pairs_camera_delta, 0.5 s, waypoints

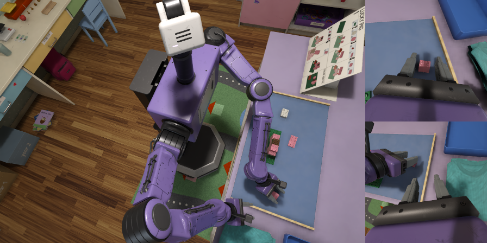R 281 378 822, 79 24 56, -2 93 -36, 40. L 441 346 907, 64 68 37, -66 73 -20, 48. Base. Camera 1077, -13 -37 -92

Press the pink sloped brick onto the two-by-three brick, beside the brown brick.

R: position x=+0 y=+0 z=+0 | L: position x=+3 y=+7 z=+16 rotation rx=-0.1 ry=+0.1 rz=+0.0
